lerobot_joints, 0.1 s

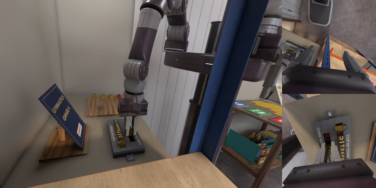R joints -24 54 36 70 0 20 132, 434 -24 890, -1 -1 -100, 95 -31 -1, 17. L joints 5 4 20 142 0 14 -5, 269 209 1111, 0 0 -100, 0 100 0, 94. Torso joints 877. Base. Camera 672 307 1166, -60 -74 -30, -79 60 11
{"right_j1.pos": -23.8, "right_j2.pos": 54.1, "right_j3.pos": 36.1, "right_j4.pos": 70.5, "right_j5.pos": -0.2, "right_j6.pos": 19.9, "right_j7.pos": 131.8, "right_grip.pos": 18, "left_j1.pos": 5.2, "left_j2.pos": 4.5, "left_j3.pos": 19.5, "left_j4.pos": 142.0, "left_j5.pos": -0.2, "left_j6.pos": 13.7, "left_j7.pos": -5.0, "left_grip.pos": 100, "t1.pos": 876.6, "forward.pos": 0.0, "left.pos": 0.0, "turn_left.pos": 0.0}

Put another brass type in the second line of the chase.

{"right_j1.pos": -23.8, "right_j2.pos": 54.1, "right_j3.pos": 36.0, "right_j4.pos": 70.4, "right_j5.pos": -0.2, "right_j6.pos": 20.1, "right_j7.pos": 131.9, "right_grip.pos": 34, "left_j1.pos": 5.2, "left_j2.pos": 4.5, "left_j3.pos": 19.5, "left_j4.pos": 142.0, "left_j5.pos": -0.2, "left_j6.pos": 13.7, "left_j7.pos": -5.0, "left_grip.pos": 100, "t1.pos": 876.6, "forward.pos": 0.0, "left.pos": 0.0, "turn_left.pos": 0.0}
